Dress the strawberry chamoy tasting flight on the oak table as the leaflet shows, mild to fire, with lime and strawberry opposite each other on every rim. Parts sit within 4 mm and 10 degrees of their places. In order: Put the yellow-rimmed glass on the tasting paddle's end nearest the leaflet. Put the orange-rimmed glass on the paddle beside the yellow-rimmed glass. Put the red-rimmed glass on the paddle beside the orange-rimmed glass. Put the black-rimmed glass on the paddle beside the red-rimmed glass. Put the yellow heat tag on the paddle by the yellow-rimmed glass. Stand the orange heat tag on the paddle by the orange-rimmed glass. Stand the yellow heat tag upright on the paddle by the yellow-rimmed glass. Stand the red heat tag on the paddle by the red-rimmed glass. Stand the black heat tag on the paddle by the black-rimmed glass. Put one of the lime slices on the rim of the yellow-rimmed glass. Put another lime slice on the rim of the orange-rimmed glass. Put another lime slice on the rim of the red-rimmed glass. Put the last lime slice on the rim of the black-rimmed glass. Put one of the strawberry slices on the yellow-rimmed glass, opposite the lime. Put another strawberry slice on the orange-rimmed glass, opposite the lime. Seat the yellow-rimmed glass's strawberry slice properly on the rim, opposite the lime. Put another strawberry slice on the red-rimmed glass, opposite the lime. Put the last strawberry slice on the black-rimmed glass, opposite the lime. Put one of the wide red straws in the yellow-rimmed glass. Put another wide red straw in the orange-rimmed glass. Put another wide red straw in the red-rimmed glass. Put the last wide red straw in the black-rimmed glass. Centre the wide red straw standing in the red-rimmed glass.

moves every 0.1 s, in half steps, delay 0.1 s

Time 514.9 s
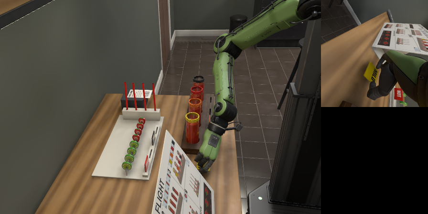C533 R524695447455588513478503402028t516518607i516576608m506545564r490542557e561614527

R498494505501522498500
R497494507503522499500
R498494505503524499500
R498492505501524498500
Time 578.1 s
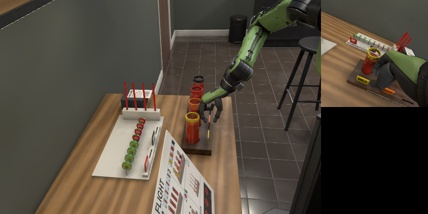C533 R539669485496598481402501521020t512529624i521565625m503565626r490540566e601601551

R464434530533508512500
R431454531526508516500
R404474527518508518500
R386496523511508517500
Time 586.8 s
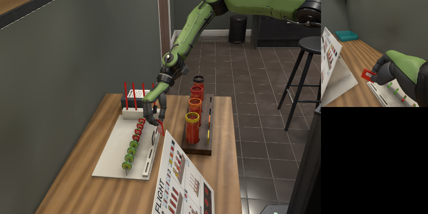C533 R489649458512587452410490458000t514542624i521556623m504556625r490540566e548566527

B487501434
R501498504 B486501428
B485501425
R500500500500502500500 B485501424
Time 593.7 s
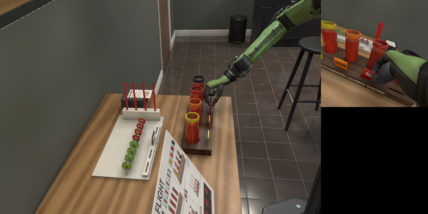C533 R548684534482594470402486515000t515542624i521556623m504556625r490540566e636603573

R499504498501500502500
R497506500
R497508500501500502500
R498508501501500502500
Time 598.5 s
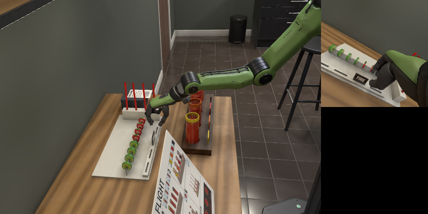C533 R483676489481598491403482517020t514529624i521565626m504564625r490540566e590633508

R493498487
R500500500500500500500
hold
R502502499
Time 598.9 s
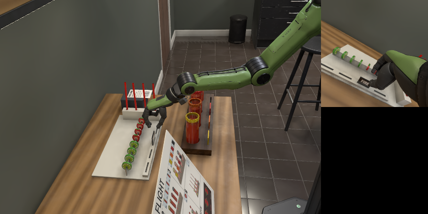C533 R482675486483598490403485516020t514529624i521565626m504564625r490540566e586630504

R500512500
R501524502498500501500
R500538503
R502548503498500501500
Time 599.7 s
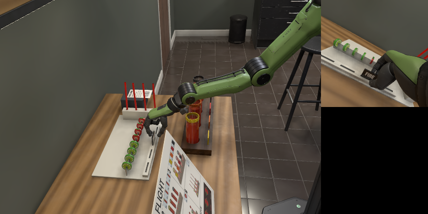C533 R482688487482598488403484516020t514529624i521565626m504564625r490540566e586630502

hold
hold
Rt500505500i501497500m500497500
Rt500506500i501494498
Rt500506500i501494498m500497500
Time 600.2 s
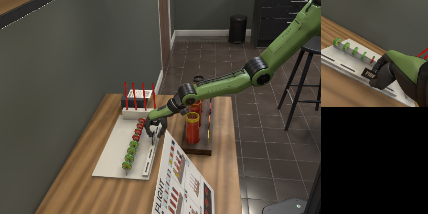C533 R482688487482598488403484516017t514531624i521563626m504563625r490540566e586630502

Rt501507499i500494498m500497500
Rt501508499i500494498m500497500
Rt502508499i499494498m500497501
Rt501507499i499494498m500497500
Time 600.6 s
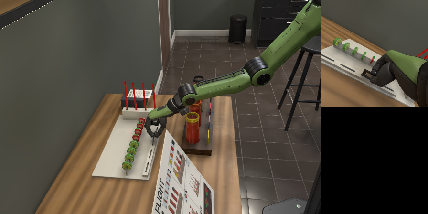C533 R482688487482598488403484516003t514539624i522556623m504559625r490540566e586630502

Rt502510497i499494497m500496499
Rt502512496m500495498
Rt502513496m500495499
Rt502513495i500494498
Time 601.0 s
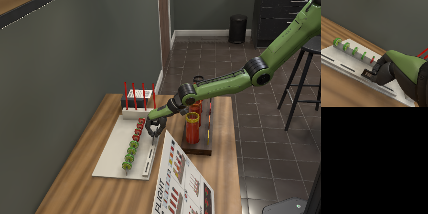C533 R482688487482598488403484516000t515541624i521556623m504556625r490540566e586630502

Rt503514495
R500496500t503515494m501494497
R500480500
R500460503501502502500
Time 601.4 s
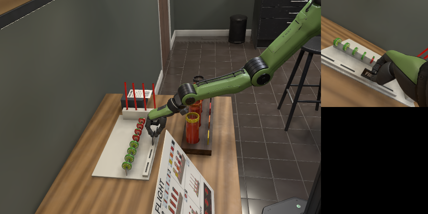C533 R482687487482598488403484516000t515542624i522557623m504556626r490540566e586630502

R497454517500502510500
R494458536501500522500
R492462550502498530500
R491456556501496536500
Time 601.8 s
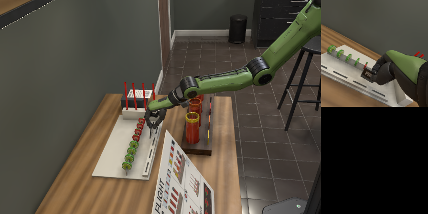C533 R481678492472595489405474517000t516542624i522557623m504556625r490540566e589632507

R488448553502494538500
R485438548502492538500
R480426544502492538500
R475418545502492538500
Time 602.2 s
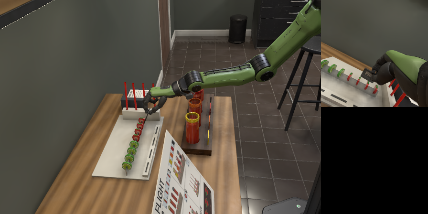C533 R477666502448585489414450512000t516542624i522557623m504556625r490540566e595634517

R476408552506492535500
R478402565509496530500
R489408581511502519500
R506420594515506507500
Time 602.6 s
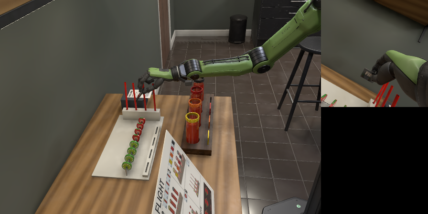C533 R472645516430571491428430506000t516542624i522557623m504556625r490540566e595628531

R529440602518512494500
R550458602518518484500
R571478589518520477500
R586490572519522474500
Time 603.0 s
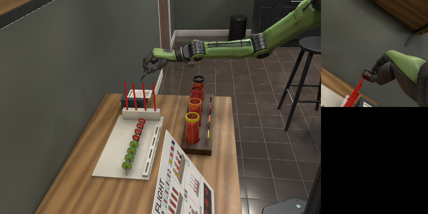C533 R479636535435576505424435505000t516542624i522557623m504556625r490540566e600622546

R599502552519522472500
R610510540521522470500
R618520524519520472500
R624526512517516473500
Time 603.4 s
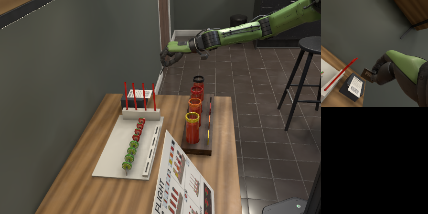C533 R504637547455586526413452509000t516542624i522557623m504556625r490540566e612604568

R628532500515514472500
R628538490513512473500
R626548484507508475500
R620556483500504476500
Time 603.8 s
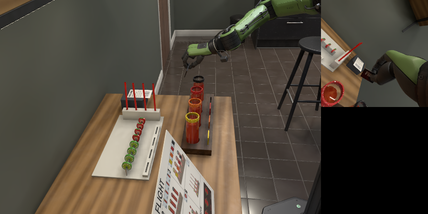C533 R526642546471589536407465512000t516542624i522557623m504556625r490540566e615590575

R612570481491502477500
R599582481481502477500
R579586483470502479500
R558584488464502484500
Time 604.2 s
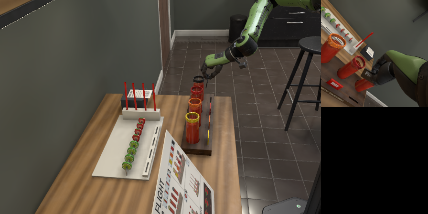C533 R547656542485595529403480515000t516542624i522557623m504556625r490540566e614578578

R538578495461504486500
R526570501460504489500
R516558506463504490500
R510548507464504491500
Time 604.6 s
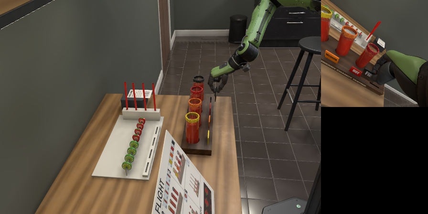C533 R555673540495600499402495522000t516542624i522557623m504556625r490540566e618578579

R509536509470504492500
R507524507478504493500
R505512504488502497500
hold
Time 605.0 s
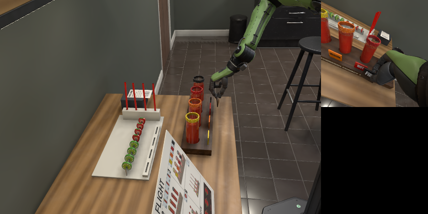C533 R557678541499599483403503524000t516542624i522557623m504556625r490540566e618577579

hold
hold
B495500502
B483500508
B468500516
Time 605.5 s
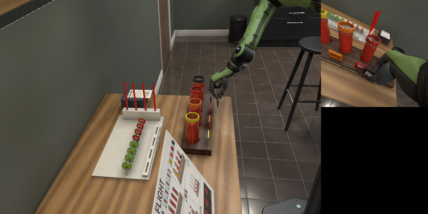C533 R557679541500598482403504524000t516542624i522557623m504556625r490540566e620577580

B458499521
B458499520
R503498501 B468500514
hold
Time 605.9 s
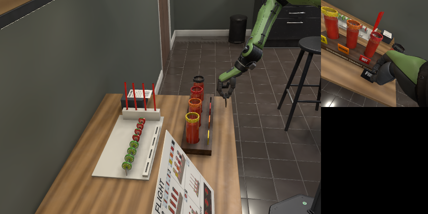C533 R569678540500598482402503518000t516542624i522557623m504556625r490540566e629577582

hold
hold
hold
hold
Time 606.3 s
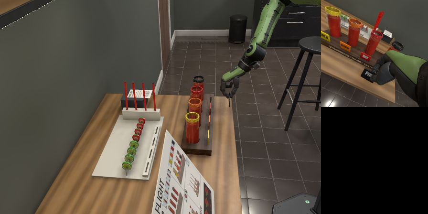C533 R569679540501598483402504518000t516542624i522557623m504556625r490540566e629578583

hold
hold
hold
hold
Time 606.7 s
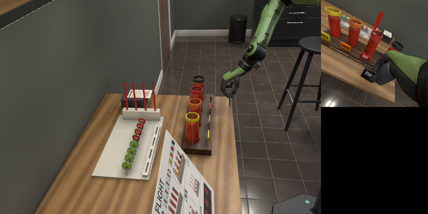C533 R570678541500598482402503518000t516542624i522557623m504556625r490540566e629577583

hold
R499498503
R487502513498500501500
R471504525498498504500
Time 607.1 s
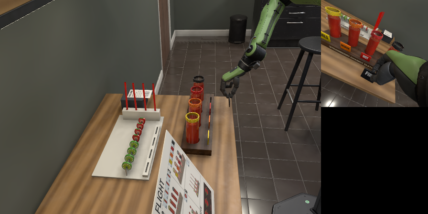C533 R570678541500598482402504518000t516542624i522557623m504556625r490540566e629577583

R457504536494496506500
R450502548494496509500
R449502558493496511500
R454502559494496513500
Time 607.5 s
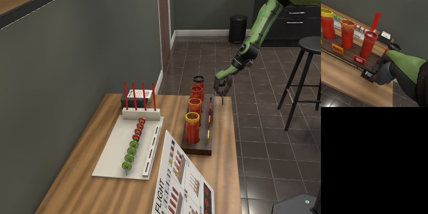C533 R562679548497598479401500516000t516542624i522557623m504556625r490540566e629578582

R462506549498498515500
R470508535501498516500
R481510519501498513500
R489508509501500509500
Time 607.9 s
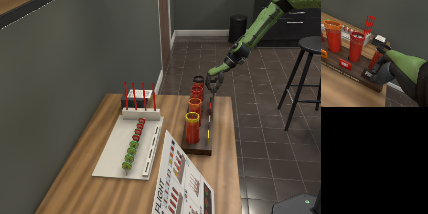C533 R553680558488597477401491513000t516542624i522557623m504556625r490540566e634586582

R497510502501500506500
R498508501
R500508500502502503500
R502508499
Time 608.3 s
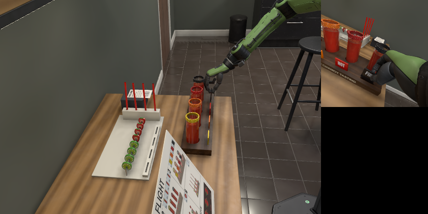C533 R552682559484596477402486513000t516542624i522557623m504556625r490540566e637591581

R506506499500500500500
R511504498499500498500
R513504499500500496500
R514502500499500494500
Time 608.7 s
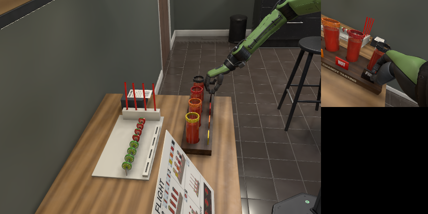C533 R552683559483596478402486513000t516542624i522557623m504556625r490540566e638593581

hold
R503502501
R498502504501500502500
R494500506502500503500
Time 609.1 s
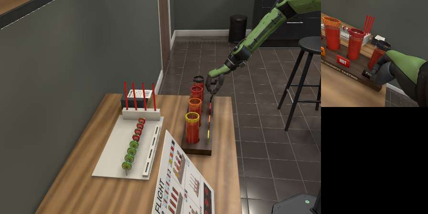C533 R554683559486596477402488513000t516542624i522557623m504556625r490540566e638591581

R494502509500500504500
R494502506
R498504504499500503500
R498504501501500502500
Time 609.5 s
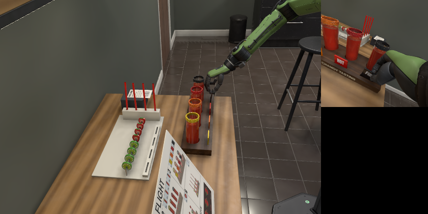C533 R553684560483596477402486513000t516542624i522557623m504556625r490540566e638593580

R500504500
hold
hold
hold
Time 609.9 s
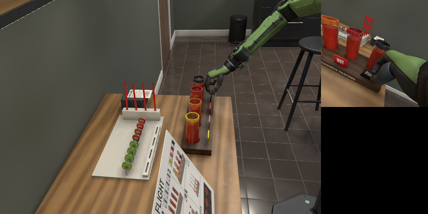C533 R553684560483596477402485513000t516542624i522557623m504556625r490540566e639594580

R498504501501500502500
R498508501500500504500
R498510501
R498510501
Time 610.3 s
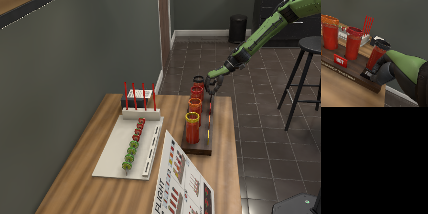C533 R552685560481596477402484513000t516542624i522557623m504556625r490540566e640597579

R498506501501500502500
hold
hold
hold
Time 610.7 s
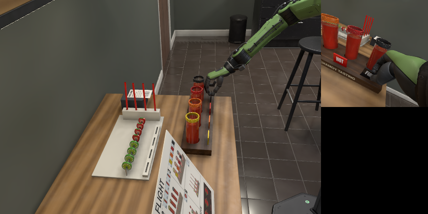C533 R552686560481596478402483513000t516542624i522557623m504556625r490540566e640598579

Rt499495500i499503500m500503500
Rt500497499m501503500
Rt501498499i499503500m501503500
Rt501496500i500503500m501503500
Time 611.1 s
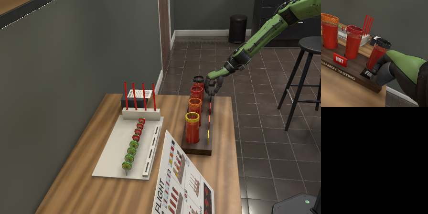C533 R552686560481596478402483513003t516540623i521559623m505558625r490540566e640598579

Rt499492501i500503500m500503500
Rt497490501i500505501m499503499
Ri500503501m499504500
Rt498496501i500501501
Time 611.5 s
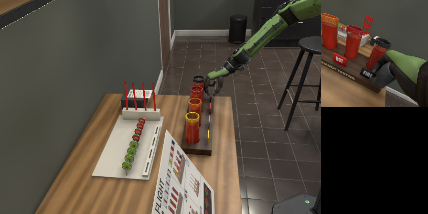C533 R552686561481596478402483513014t516533624i521563624m505561625r490540566e640598579

hold
hold
Ri500500501
R500498500
R502486499505500497500
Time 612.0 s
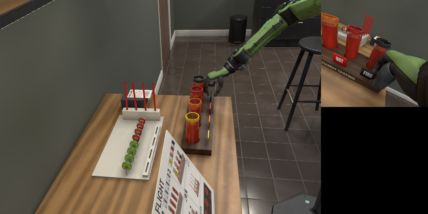C533 R552686560481596478402483513020t514529625i521564625m504564625r490540566e640598579

R501472497512500493500
R500464496520500490500
R500464500526500489500
R500470523528492488500
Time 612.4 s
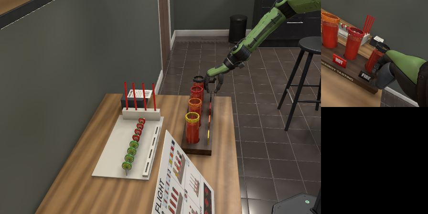C533 R552681561485598487402487512020t514529625i521564626m504564625r490540566e637590581

R500480545524482485500
R499490555518476484500
R501494554511472484500
R506500548506468487500
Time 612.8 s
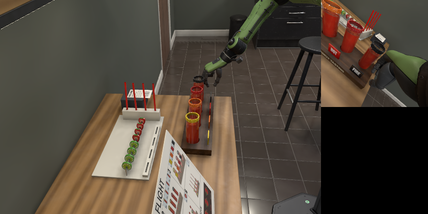C533 R552678570496600502400496497020t514529625i521564626m504564625r490540566e625575582

R515502543502466492500
R525506541498466497500
R533508538496466500500
R538508538495466503500
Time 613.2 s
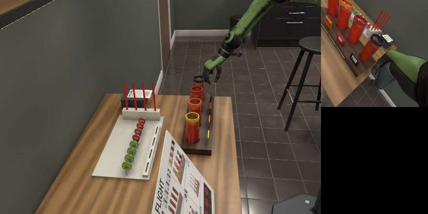C533 R556678579501600502404501474020t514529625i521564626m504564625r490540566e623573581

R541504536496466505500
R543498535496466505500
R544494536498466504500
R545488538499466503500
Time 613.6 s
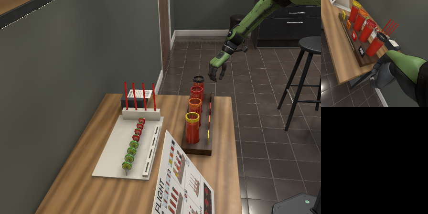C533 R564679586497600499413497451020t514529625i521564626m504564625r490540566e629578583

R548486539501466502500
R548484536499466503500
R550484530498470504500
R544488525499476506500
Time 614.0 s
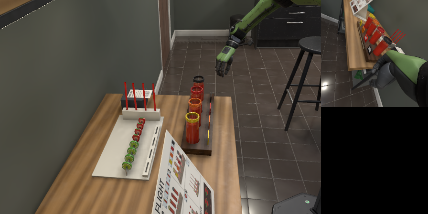C533 R574676594495600498428495431020t514529625i521564626m504564625r490540566e631579583

R534490517499482506500
R520494509498490504500
R508498502498496501500
hold
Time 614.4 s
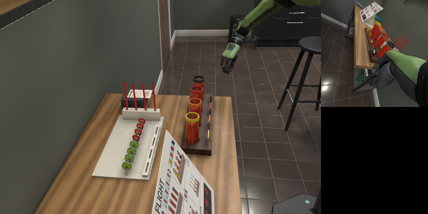C533 R580674597492600496436491424020t514529625i521564626m504564625r490540566e634580583

R499500498
hold
hold
Rt500499500i500502500
Rt500490501i500512502m500494496
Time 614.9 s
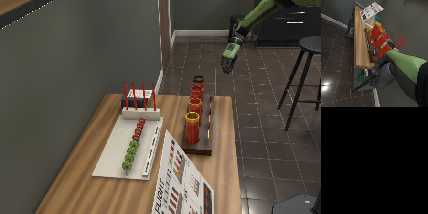C533 R580675597492600496436491424020t514529625i521564626m504564625r490540566e634580583

Rt501479502i498523502m501482477
Rt501466500i495534499m501480461
Rt502471498i495526497m502488462
Rt501481497i496517496m501496475
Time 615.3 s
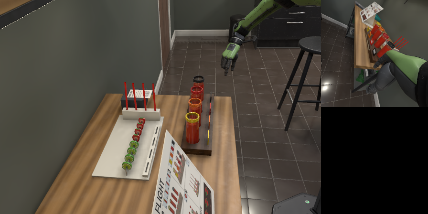C533 R580675597492600496436491424051t514503626i518594627m506544594r490540566e634580583

Rt501490497i499507497
Rm500499494
Rt500497499m500501496
Rt499505501i499499500m500501497
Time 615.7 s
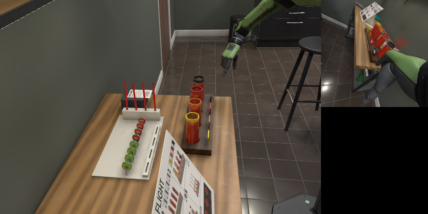C533 R580675597492600496436491424068t516489623i515601625m506543576r490540566e634580583

Rt499516501i499490500
R498500501t500517501i500490500
R498500501502500499500t500514500
Rt500513500i500492499
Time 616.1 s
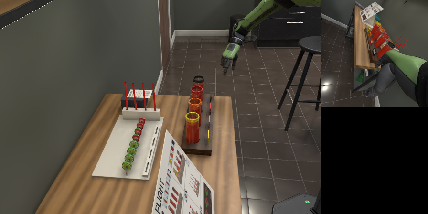C533 R579675597492600496436491424048t515504624i515591626m506544574r490540566e633580583

Rt500514500i500489500
Rt500514500i500488500
Rt500510500i500488500
Rt500508500i500488500
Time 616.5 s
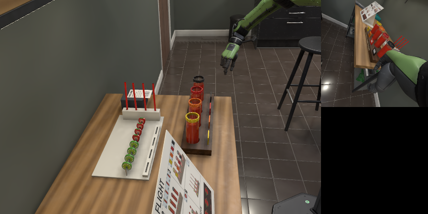C533 R579675597493600496436492424027t515519624i515579625m506544574r490540566e633580583

Rt500508500i500488500
R500498500t500498500i500498500
R500490500t501505499i501494499m500500499r500500499e503492501
R500476500t500503500i500496500m500500501e503476501
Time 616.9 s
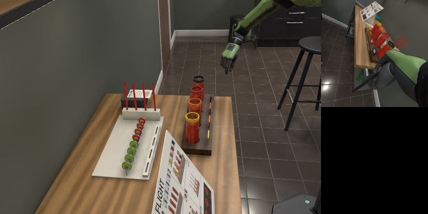C533 R579675597493600496436492424016t515525624i515569626m506544574r490540566e633580583

R502460499t500503500m500500501e500462500
R501448497t499502500m500500501e500454500
R501440497t500504499i500495499m500500499e497450499
R501442497t500501500i500499500m500500499r500500501e497452499
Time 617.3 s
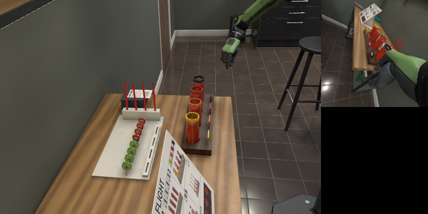C533 R579666598493600496436492424010t515529624i515564626m506544575r490540565e633573583

R503448498t500502500i500496499r499500500e500454500
R503454498t500499501i500502500r500500501e503456501
R503462498m500500501e506458501
R502476496e504472500
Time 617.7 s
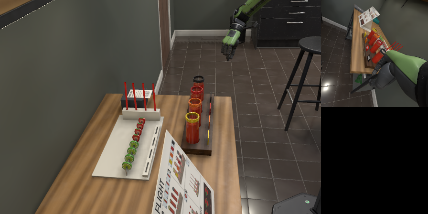C533 R579656598493600496436492424008t515530624i516562625m506544574r490540566e633563583

hold
hold
hold
hold
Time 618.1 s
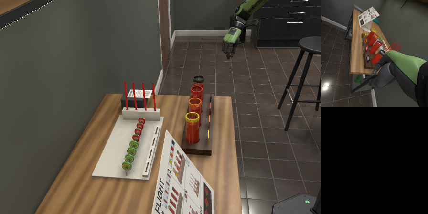C533 R580654597492600496436492424009t515529625i516564625m506544575r490540566e633559583

hold
R500498500 B503500502
B509500508
B519500515
